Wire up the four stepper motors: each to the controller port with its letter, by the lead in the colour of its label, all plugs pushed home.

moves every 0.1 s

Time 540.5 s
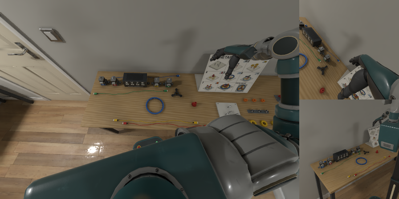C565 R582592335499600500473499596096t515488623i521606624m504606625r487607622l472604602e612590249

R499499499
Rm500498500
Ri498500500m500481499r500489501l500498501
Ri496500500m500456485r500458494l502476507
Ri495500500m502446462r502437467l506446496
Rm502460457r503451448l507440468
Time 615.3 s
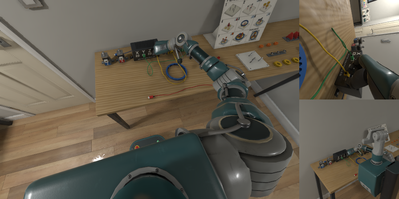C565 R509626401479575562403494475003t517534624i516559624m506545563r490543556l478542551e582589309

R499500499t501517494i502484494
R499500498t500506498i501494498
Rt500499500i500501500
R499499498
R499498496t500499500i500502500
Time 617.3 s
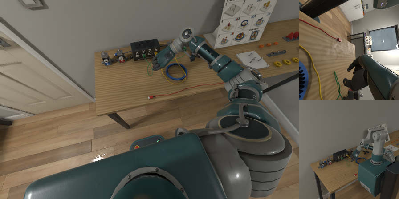C565 R507617361448580532445498417013t515527625i515567626m506543574r490539565l478539560e591584304

R495499470499480498500r500501501
R495499469499480498500
R495499469499480498500
R495499468500480498500
R495499468500480498500
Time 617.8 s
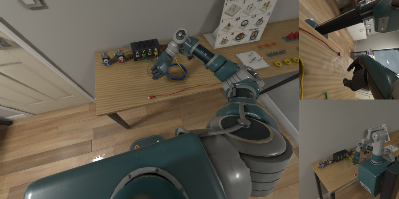C565 R505617344444582511480499402013t515527625i515567626m506543574r490540566l478539560e589584306

R495499467500480498500
R495499466500480497500
R494501465500480497500
R494507466500480498500
R495514468500482499500
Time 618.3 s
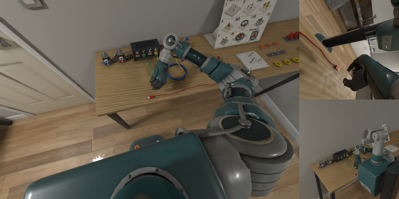C565 R503619326447584492515500401013t515527625i515567626m506543574r490540566l478539560e586586308

R496516474500487499500
R497515482500493499500
R498509490
hold
hold
hold
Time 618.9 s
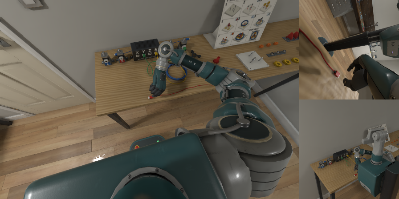C565 R502624320448585487524500403013t515527625i515567626m506543574r490540566l478539560e585588307

R500507498
R500514497
R501520496
R501520497
R501518497
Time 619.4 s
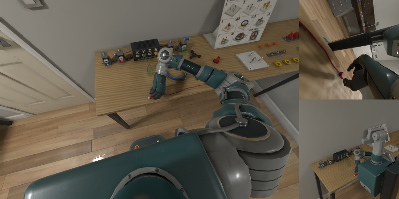C565 R502632319448585487524500403013t515527625i515567626m506543574r490540566l478539560e585590305

R500514498
R500511498
R499508499
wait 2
Rt501499500
hold
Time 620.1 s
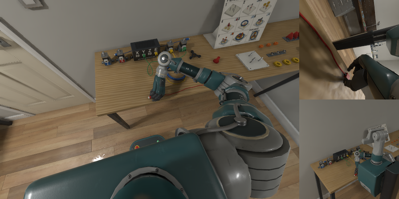C565 R502637319448585487524500403013t514527624i515567626m506543574r490540566l478539560e585592305

hold
Rt501505500i500495500
R499500500
Ri500494500
Rt501505500i501494500
Rt501505500i501494500
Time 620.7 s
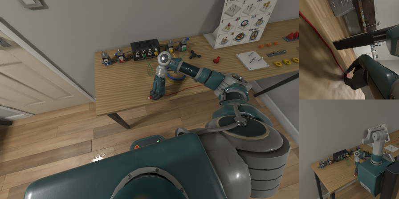C565 R502636319448585487524500403005t515532625i515561626m506543574r490540566l478539560e585592305

Ri501493500
Rt501504499i501494498
Rt501510497i502489496m500500498r500500498l501501498
Rt502515494i503484493m500500497r500500497
Rt502516495m500500497r500500497l501500497
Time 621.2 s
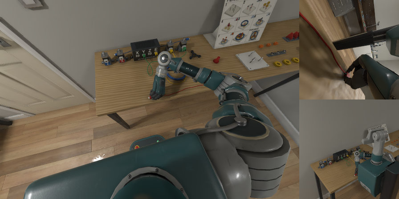C565 R502636319448585487524500403003t515533624i516558626m506543572r490540564l479540558e585592305

Rt502516495i503483494m500500497r500500497l500500497
Rm500500497r500500497
Rm500500497r500500497l500500498
Rm500500497r500500497l501501498
hold
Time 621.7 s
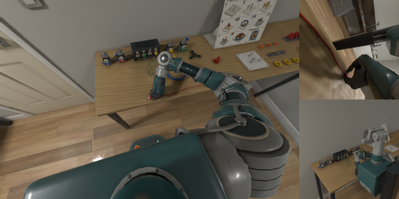C565 R502636319448585487524500403003t515533624i517558626m507544567r490540559l479540554e585592305

R499496500t502519493i502480492m500500497r500501497l500501498
R498486501501501499500t503520493i503480492m500500497l500500498
R496472502501506499500t502517494i503483493l500500498
R495461503500513500500t501511497i502488496m500501498r499501499l500501499
R493457505500518500500t501509498i501490497l500501499
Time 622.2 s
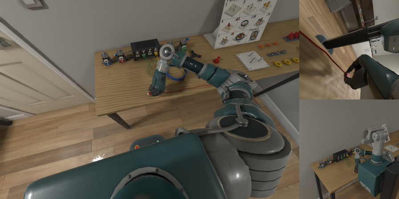C565 R501625321447585494512500401004t515533624i516558626m507544563r490541557l478541551e587589305

R491458507501520500500t502511497i502489496r500501499
R487463511501520500500t502510497i502490497r500502499
R483468515500520500500t502512497i502489497
R479474519500520500500t501511497i501490497
R477481522500521500500t501510497
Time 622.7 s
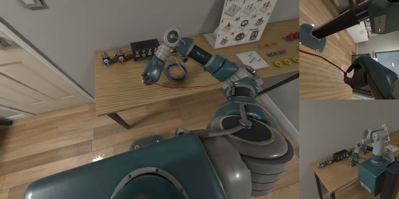C565 R494609328448585511481500402004t515533624i516559626m507545563r490543556l478541551e588583307

R476487524501521500500t501511497i501488496
R475490524501521500500
R475492524501521500500t501513496i502487495
R474493524501521500500t502515495i503485494
R474496524501520500500t502517495i503483494
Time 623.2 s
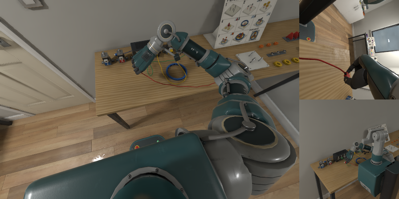C565 R481603343457585530443501418004t515533624i516558626m507545563r490543556l478541551e582583312

R473499524501520500500t502519494i503482493
R472503524501521500500t502521493i503480492
R471506524501521500500t503520493
R470509523501521500500
R469513522501521500500
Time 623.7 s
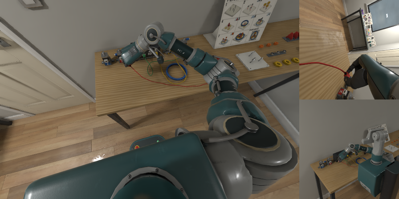C565 R467606356470585543418500443003t515533624i516558626m507545563r490543556l478541551e572584317

R469515523501521500500
R468516525501521499500
R469516529502519499500
R472515534502516500500
R479513534501511500500
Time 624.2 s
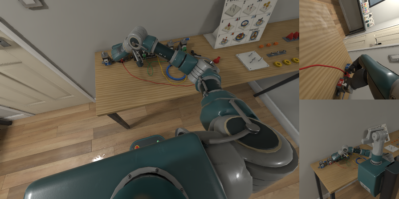C565 R453613371485585551404500472003t515533624i516558626m507545563r490543556l478541551e557588322

R486509529
R492505519
hold
Rt502514496i503485495
R499500498501500500500t502509498i502490497
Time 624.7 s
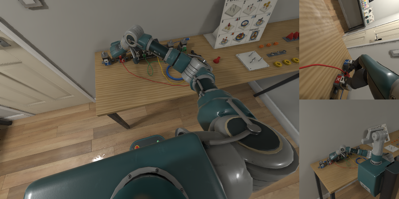C565 R450615378487585551403500474004t515533625i516559626m507545563r490543556l478541551e550587323

R499500499
Rt502510497
hold
hold
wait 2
R500501499
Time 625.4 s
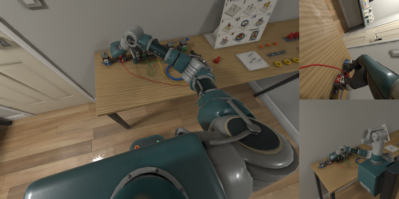C565 R450615378487585552403501474004t515532625i516559626m507545563r490543556l478541551e550587323

R499507499500501501500
R499515500499501502500t501509497i501491497
R499522501498501504500r500500501
R499523502498502504500t501509498m500500501l500500501
R499518504499502503500
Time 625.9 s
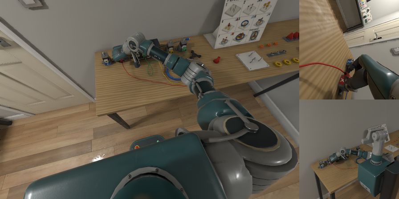C565 R450623379484585550403496476004t515532624i516558626m507545563r490543556l478541551e550592321

R497509507500501502500
Ri501492498
Rr500499500
R500499499
Ri501491497m500500501
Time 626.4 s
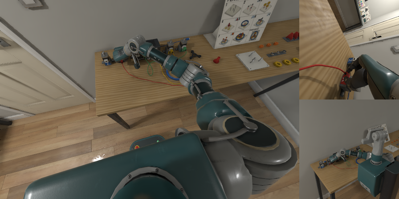C565 R449625381483585550403494477004t515533625i516559626m507545564r490542557l478541552e549593320

hold
hold
R499499500
R498499502
R498499503
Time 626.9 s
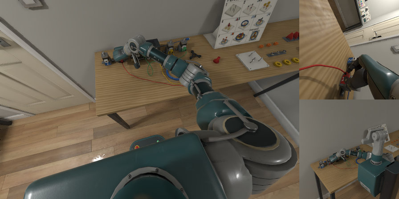C565 R449625382483585550403494477004t515532625i516559626m507545565r490542557l478541552e548593321

R498499503
R499499503
R498499504
Rt501510497i501490497
Rt500512496i501489496m500500499r500501500
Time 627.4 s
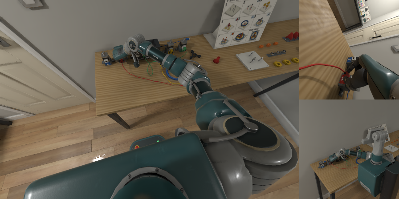C565 R448625384483585550403494477004t517532625i516558626m507545565r490542557l478541552e546592321

Rt499513496i502488496r500501499l500500499
Rt499514495i502486495m500500498
Rt499516495i502485495
R500499502501500498500t500523492i504478491
R500499504502500493500t501525490i505475489
R499500506502500492500t501525490
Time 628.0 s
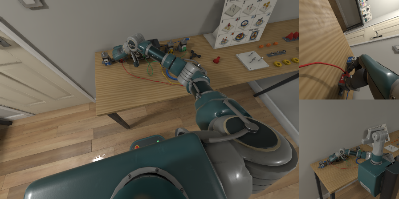C565 R448625384484585550403496477003t517533624i516558626m507545563r490543556l478541551e545591322

R498500507i505474488
R499500508t500524490
R500500509t498524490
R500500509
R500500509
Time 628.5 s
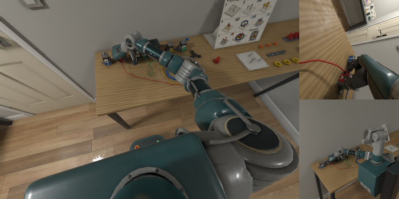C565 R448625386489586550403502476003t518534624i516558626m507545563r490543556l478541551e542589324

R500500509
R499500510t499525490
R500500507
R501500501
R501500498
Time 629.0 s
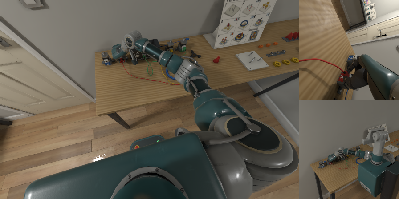C565 R448625387489586550403502476003t519533624i516558626m507545563r490543556l478541551e542589324

hold
hold
R501500499t500519493i503481492
Rt500507498i501493498
R501499498t500499500i501500500
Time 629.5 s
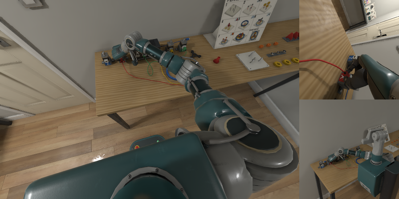C565 R448625385489585551403502476003t518533624i516558626m507545563r490543556l478541551e544590323

Rt500499500i500501500
R500498498t500498500i500501500
R500496497t501498500i500501499
R500490496t500495500i500506499m500500502r500499501l500499501
R501483495t498495500i499508499r500500503
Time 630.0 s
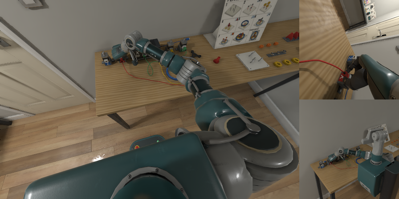C565 R448624385489585551403502477008t518530624i516561626m507545563r490543556l478541551e545589323

R503472490t498497500i499506500m500499507r500499504l501498505
R507463483t498499500i499502500m500500506l501499504
R517458478m499500506r500498506
R526460476i500499500m499501503l500501503
R533466476m500500502r500499504
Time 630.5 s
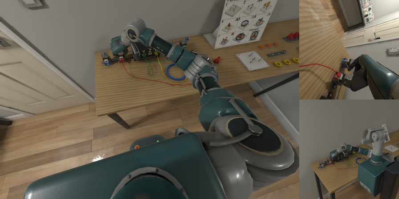C565 R454608378489585551403502477015t516526624i515568625m506544571r490541563l478540556e554584324

R533471477m500500502l500500502
R527478481r500500501
R518485486m500500502l500500501
R508493492l501500501
R502498497
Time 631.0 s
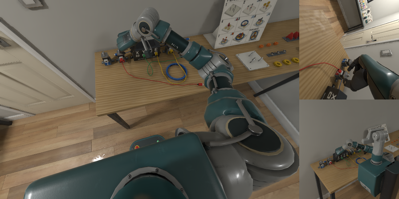C565 R467596369489585551403502477015t515526624i515568625m506544574r490540566l478540559e566581322

hold
Rl500499501
hold
R499499498
R498499497500500501500e502498500
R497498496500498503500e504498499
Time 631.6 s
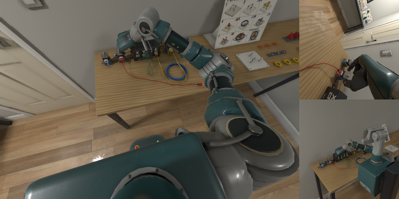C565 R467596368488585551403501476015t515526624i515568625m506544574r490540566l479539560e566581322

R495496494500497506500e506499498
R493494492500495508500e508500497
R492492490500495511500e510500496
R491489489500494514500e512502494
R491486488499494517500e514503492
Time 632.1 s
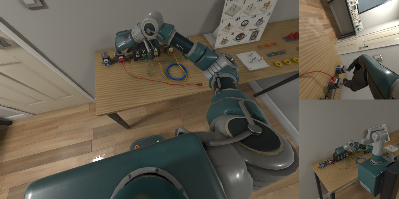C565 R463592364468581549407483468015t515526624i515568625m506544574r490540566l479539560e571580320

R491482488500495519500e514502492
R494478489500496521500e518501490
R496475489500498523500e520501489
R500471493500501525500e520500488
R504468497499504526500e521500487
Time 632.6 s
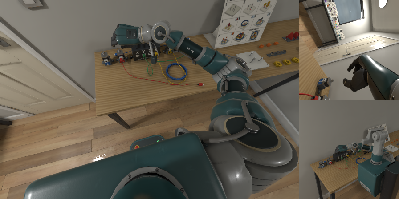C565 R460581360441566547420453464015t515526624i515568625m506544574r490540566l479539560e580581315

R510465502499507526500e522499485
R516466508499511526500e522499484
R524468514498516525500e522498483
R532473520496520523500
R539478525495524520500e521497482
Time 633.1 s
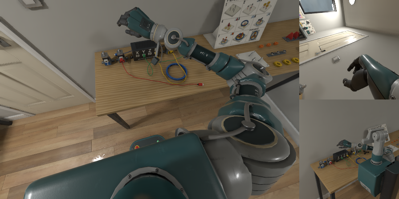C565 R472563367430537562444418485015t515526624i515568625m506544574r490540566l479539560e591579307

R546487528493528517500e522495481
R553499530491531513500e521493481
R559509529489533509500e520492481
R564519525487534504500e520489481
R568528518484534499500e519489480
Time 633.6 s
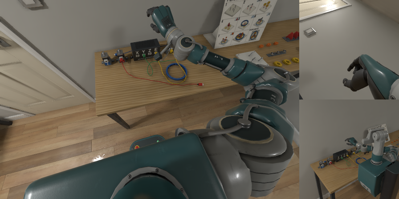C565 R503566383465542584463412528015t515526624i515568625m506544574r490540566l479539560e602574298

R570536510482534495500
R570542500480533492500
R569545491478531489500
R567544481477529486500
R563542472476526484500
